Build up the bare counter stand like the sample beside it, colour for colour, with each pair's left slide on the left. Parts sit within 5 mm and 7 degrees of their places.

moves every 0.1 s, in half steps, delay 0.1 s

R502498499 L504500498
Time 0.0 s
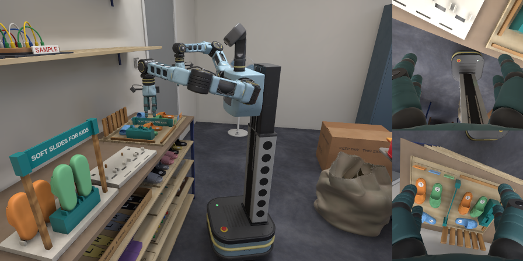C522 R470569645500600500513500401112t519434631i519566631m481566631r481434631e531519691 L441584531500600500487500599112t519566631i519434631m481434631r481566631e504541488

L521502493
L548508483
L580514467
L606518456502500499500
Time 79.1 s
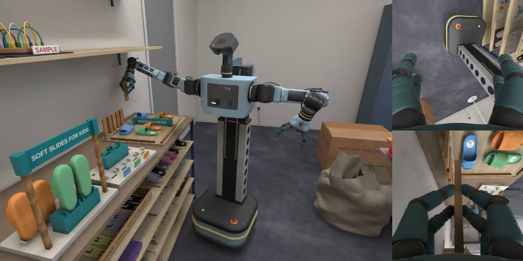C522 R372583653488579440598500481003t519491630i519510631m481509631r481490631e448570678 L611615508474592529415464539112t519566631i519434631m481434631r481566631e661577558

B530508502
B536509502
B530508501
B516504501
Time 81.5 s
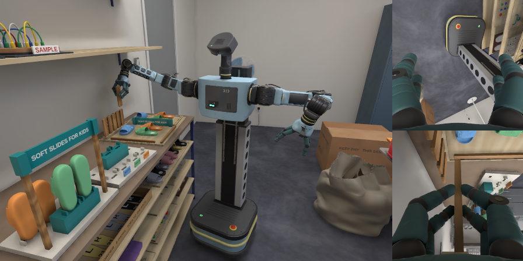C522 R372584616487579441598500479003t519491630i519510631m481509631r481490631e446572665 L608615494474592529415464538112t519566631i519434631m481434631r481566631e657577544

R525508354497504499500e477504483
R525506354e469496476
R525508354498504501500e464492472
R527508353e458490466
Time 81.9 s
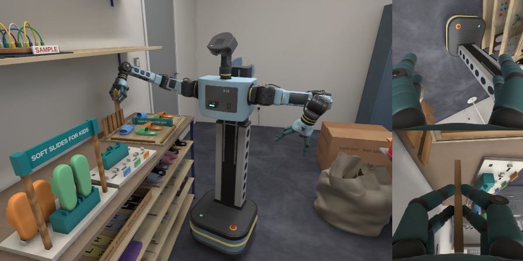C522 R376586589486579441597500477003t519491630i519510631m481509631r481490631e442572661 L608615494474592529415464538112t519566631i519434631m481434631r481566631e657577544

R527510353498504501500e454490457
R528510355
R526512356
R526514356498504501500
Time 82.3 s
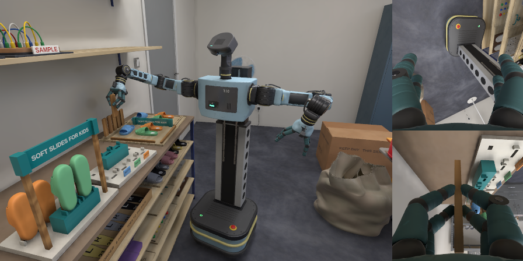C522 R380588565485579441597500475003t519491630i519510631m481509631r481490631e433570653 L608615494474592529415464538112t519566631i519434631m481434631r481566631e657578544

R525514354
R525516354498504501500
R525516354498504501500t500525485m500461467
R524520357
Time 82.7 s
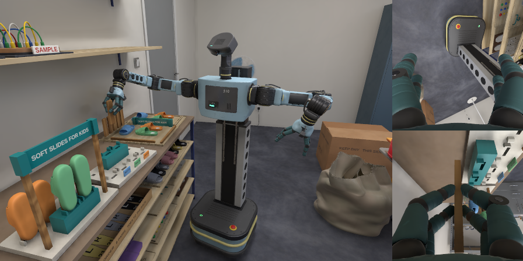C522 R384590541483579441596500473003t519491630i519510631m481509631r481490631e424570639 L608615493474592529415464538112t519566631i519434631m481434631r481566631e657578544

R524522357498504501500
R525526359498504501500e467504386
R525532359498504501500e478502385
R524546368498506501500
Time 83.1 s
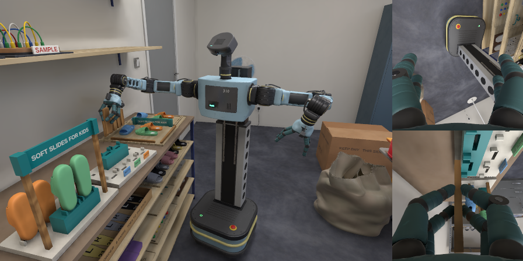C522 R388595517482579442596500471003t519491630i519510631m481509631r481490631e418570620 L608615493474592529415464538112t519566631i519434631m481434631r481566631e657577544

R521558381
R516570416
R510574456498502501500
R503556485
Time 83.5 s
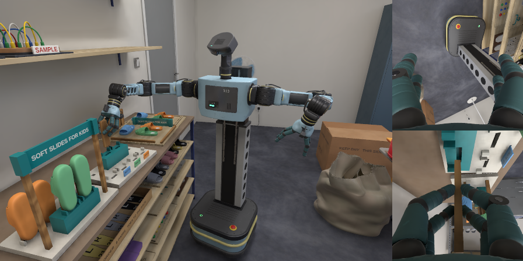C522 R391606501481579442595500469003t519491630i519510631m481509631r481490631e416573607 L608615493474592529415464538112t519566631i519434631m481434631r481566631e657577544

hold
hold
R501502502
hold
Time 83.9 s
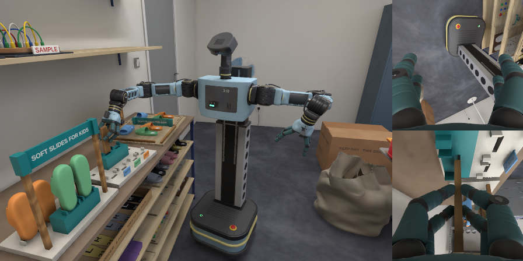C522 R391610500481579442595500469003t519491630i519510631m481509631r481490631e417574607 L608615493474592529415464538112t519566631i519434631m481434631r481566631e657577544

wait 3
R500498504
hold
R500498504
hold
hold
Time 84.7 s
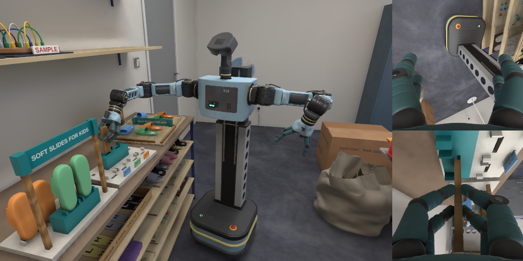C522 R391610501481579442595500469003t519491630i519510631m481509631r481490631e417574608 L608615493474592529415464538112t519566631i519434631m481434631r481566631e657577544

hold
R498502501497498499500
R497504499
R498508501
R501512502
R501514502
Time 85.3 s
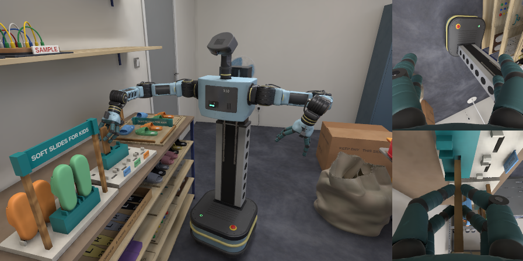C522 R391611500482578441595499470003t519491630i519510631m481509631r481490631e417574608 L608615493474592529415464538112t519566631i519434631m481434631r481566631e657577544

R501514502
R499514503
R499514503
R499514503
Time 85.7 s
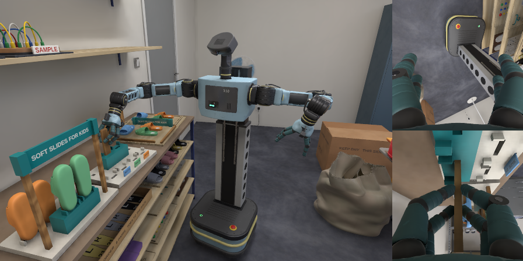C522 R391613500482578441595499470003t519491630i519510631m481509631r481490631e417575608 L608615493474592529415464538112t519566631i519434631m481434631r481566631e657577544

R501514502
R501514502
R501514502t500525486r500539469
R499510503
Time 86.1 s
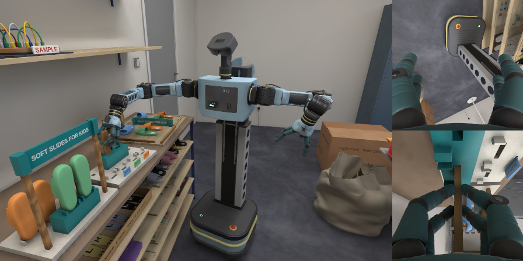C522 R391616500482578441595499470003t519491630i519510631m481509631r481490631e417575608 L608615493474592529415464538112t519566631i519434631m481434631r481566631e657577544

hold
hold
R498508501
R501502502
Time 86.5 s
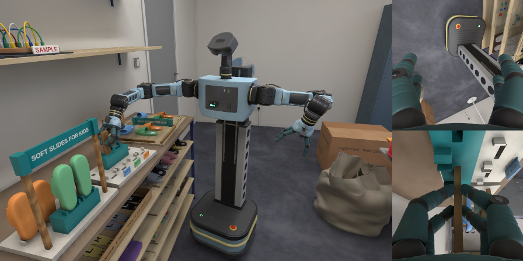C522 R391616500481578440595499470003t519491631i519510631m481509631r481490631e417576608 L608615493474592529415464538112t519566631i519434631m481434631r481566631e657577544

R502498504500500500500t500519490i500467478m500468477r500532479
Rt500507497i500488494m500488494r500512494
Rt500499500i500501500m500501500r500499500
Rt500497500i500503500m500503500r500497500
Rt500495500i500505500m500504500r500495500
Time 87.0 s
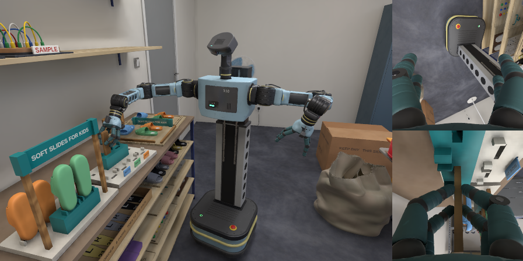C522 R391616501481578440595500470007t519489631i519512631m481512631r481488631e417575609 L608615493474592529415464538112t519566631i519434631m481434631r481566631e657577544

R501498502t500493500i500506500m500507500r500493500
Rt500494500
Rr500497500
R502494504t500499500i500501500m500502500
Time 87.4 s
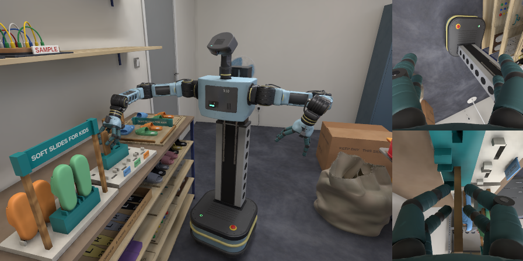C522 R391616501481578440595499470020t519482631i519518631m481518631r481482631e417575609 L608615493474592529415464538112t519566631i519434631m481434631r481566631e657577544

R506480515
R510462531
R514448542
R515438551
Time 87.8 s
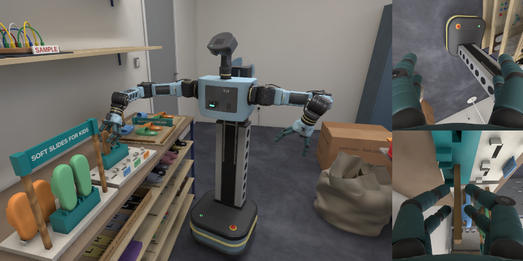C522 R392611504481578440595500470020t519482631i519518631m481518631r481482631e417574612 L608615493474592529415464538112t519566631i519434631m481434631r481566631e657577544

R517422559
R516408571
R510408588500498500500
R500414607
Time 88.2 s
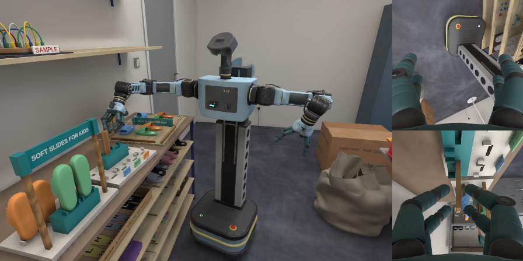C522 R395597515481578440595500470020t519482631i519518631m481518631r481482631e418571622 L608615493474592529415464538112t519566631i519434631m481434631r481566631e657577544

R490430622502496499500
R483444635
R479458640502496499500
R476466643e549502598
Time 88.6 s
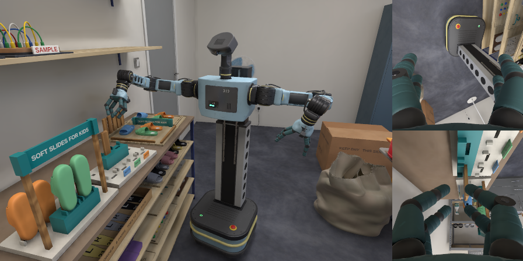C522 R392587536482578440596500471020t519482631i519518631m481518631r481482631e423569638 L608615493474592529415464538112t519566631i519434631m481434631r481566631e657577544

R476474643502496499500
R474480644
R472486645502496499500
R472490645
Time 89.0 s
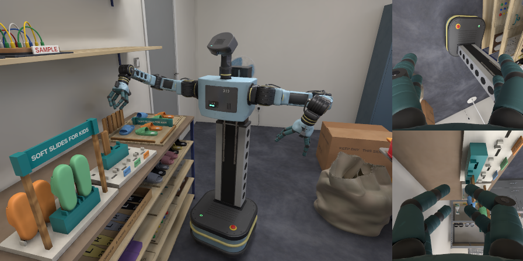C522 R388583559483578440596500473020t519482631i519518631m481518631r481482631e433570653 L608615493474592529415464538112t519566631i519434631m481434631r481566631e657577544

R472494645502496499500e558514560
R471496646e554516548
R470500644502496499500e550520541
R470506644e547516536
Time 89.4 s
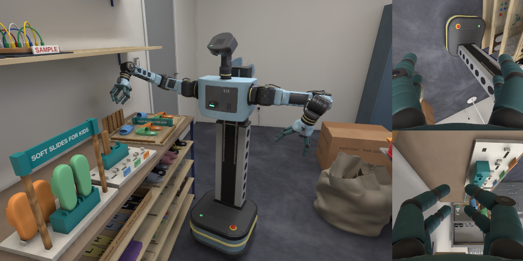C522 R383582583484578440597500475020t519482631i519518631m481518631r481482631e443573662 L608615494474592529415464538112t519566631i519434631m481434631r481566631e657578544

R470510644e540516528
R470514644502496499500
R469518643
R467524644503496501500
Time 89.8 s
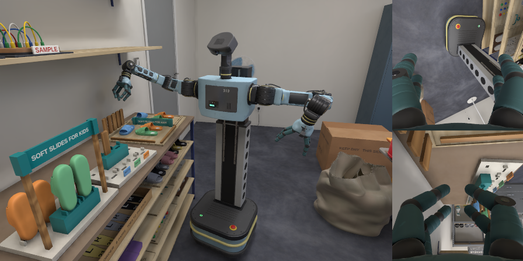C522 R378584607486578439597499477020t519482631i519518631m481518631r481482631e449575666 L608615494474592529415464538112t519566631i519434631m481434631r481566631e657577544

R468528641
R467534639e504502503
R468542636503498501500e491502496
R467550635
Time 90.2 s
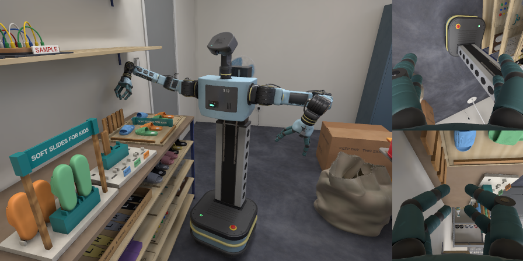C522 R373588627486578439598500478020t519482631i519518631m481518631r481482631e450575667 L608615494474592529415464538112t519566631i519434631m481434631r481566631e657577544

R466564626502496499500
R468578616
R471600593
R477612565503498501500
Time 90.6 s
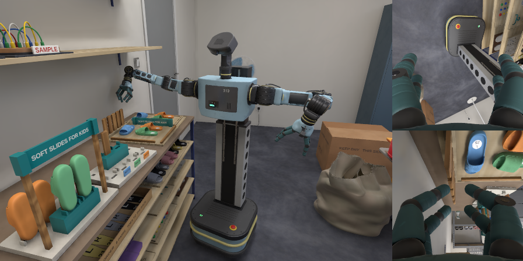C522 R366601649488578439598499480020t519482631i519518631m481518631r481482631e445575664 L608615494474592529415464538112t519566631i519434631m481434631r481566631e657577544

R483608528
R487588498
R493556488
R499526489
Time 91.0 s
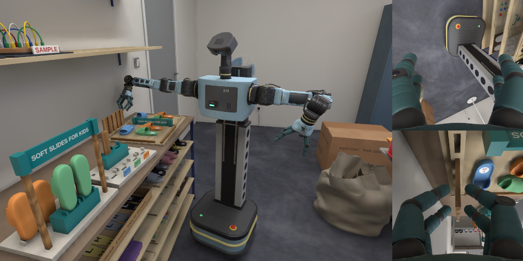C522 R364616652489578439598499481020t519482631i519518631m481518631r481482631e443578662 L608615494474592529415464538112t519566631i519434631m481434631r481566631e657577544

hold
hold
hold
hold
hold
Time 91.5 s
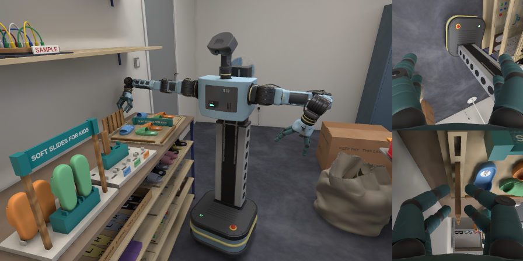C522 R364618651488579439598500481020t519482631i519518631m481518631r481482631e443579662 L608615494474592529415464538112t519566631i519434631m481434631r481566631e657577544

hold
R501498497
hold
R501500497
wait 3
R499516487e502516499
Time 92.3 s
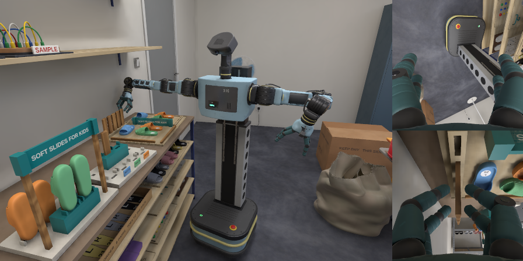C522 R364618651488579439598500481020t519482631i519518631m481518631r481482631e443579662 L608615494474592529415464538112t519566631i519434631m481434631r481566631e657577544

R497532474
R494546464
R493548463
R495542466
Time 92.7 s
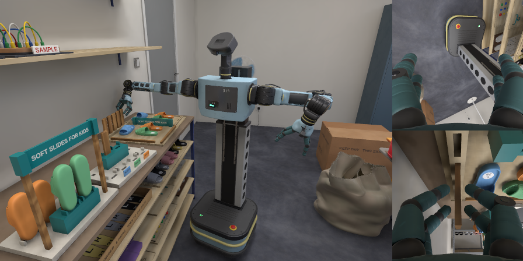C522 R363624647488579439598500481020t519482631i519518631m481518631r481482631e444582662 L608615494474592529415464538112t519566631i519434631m481434631r481566631e657577544

R497534474
R498520483
hold
R501502497
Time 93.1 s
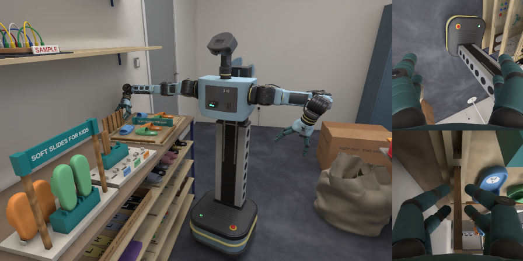C522 R362629642488579439598500481020t519482631i519518631m481518631r481482631e444584661 L608615494474592529415464538112t519566631i519434631m481434631r481566631e657577544

Rt500504500i500494500m500494500r500505500
hold
Rt500504500
Rt500504500i500494500m500494500r500505500
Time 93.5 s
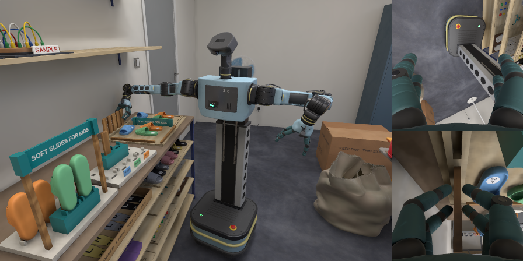C522 R362629642488579439598500481011t519486631i519513631m481513631r481486631e444584661 L608615494474592529415464538112t519566631i519434631m481434631r481566631e657577544

Rt500504500i500494500m500494500r500505500
Rt500504500i500494500m500494500
Rt500505498i500491496m500491496r500508497
Rt500516492i500475486m500476486r500524487
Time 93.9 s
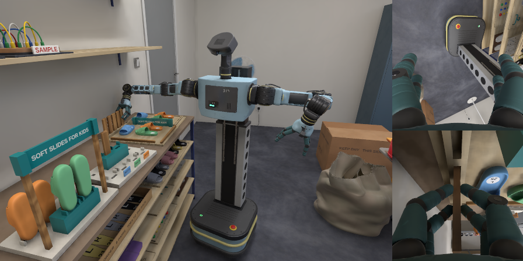C522 R362629642488579439598500481006t519488631i519510632m481510632r481488631e444584662 L608615494474592529415464538112t519566631i519434631m481434631r481566631e657577544

Rt500525484i500463471m500463472r500537473
Rt500527483i500461468m500461469r500540469
R500496500
R500478500i500462469r500539470
R502456499
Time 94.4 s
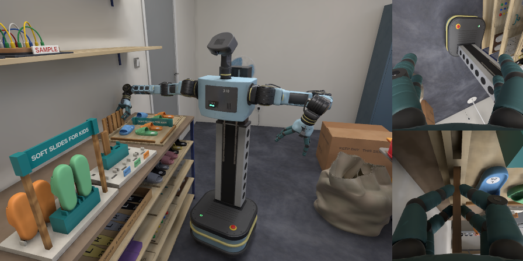C522 R362629642488579439598500481003t519489630i519509631m481508631r481489631e444584661 L608615494474592529415464538112t519566631i519434631m481434631r481566631e657577544

R506424499
R511398496e510476510
R518378495e508470511
R524366494e510468510
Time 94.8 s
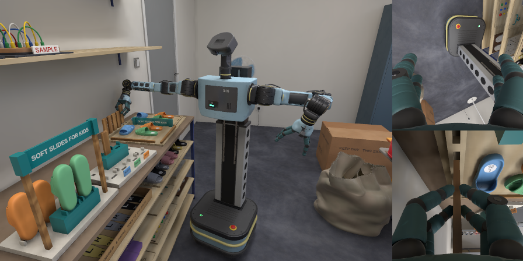C522 R363617642488579440598500481003t519489630i519509631m481508631r481489631e445580663 L608615494474592529415464538112t519566631i519434631m481434631r481566631e657577544

R528360494e507464508
R530360493e497462504
R527376492e496460502
R523398492e499454498
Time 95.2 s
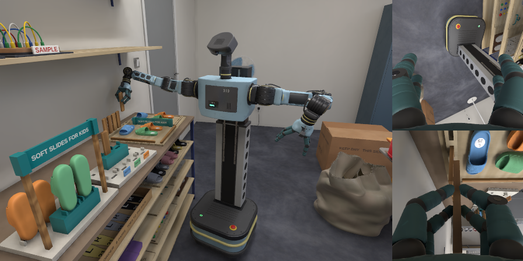C522 R367594642488579440598500480003t519489630i519509631m481508631r481489631e446574664 L608615494474592529415464538112t519566631i519434631m481434631r481566631e657577544

R515434494
R507466496
hold
hold
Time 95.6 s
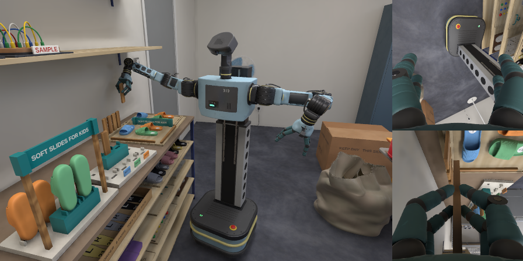C522 R370583641488579440598500481003t519489630i519509631m481508631r481489631e446569664 L608615494474592529415464538112t519566631i519434631m481434631r481566631e657577544

hold
hold
B502501495
B506505482
